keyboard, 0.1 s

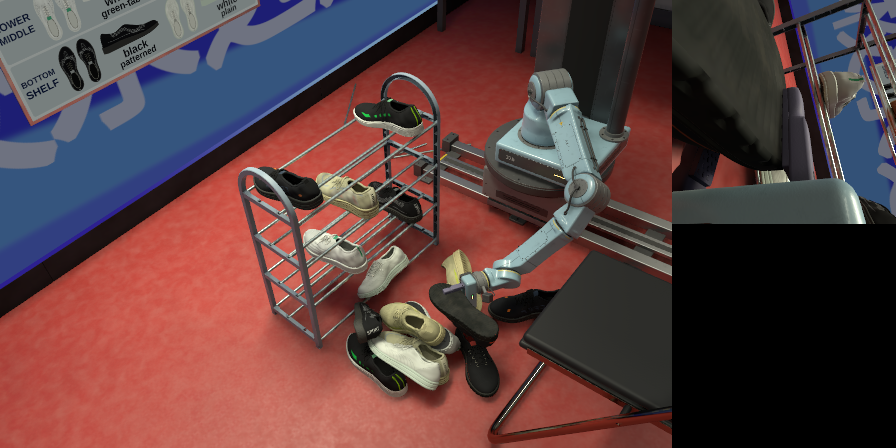R 183 1411 1214, -96 -1 -30, -3 -99 13, 42. Base. Camera 1593, -7 67 74, 99 10 0

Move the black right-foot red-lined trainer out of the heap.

> r6 x10
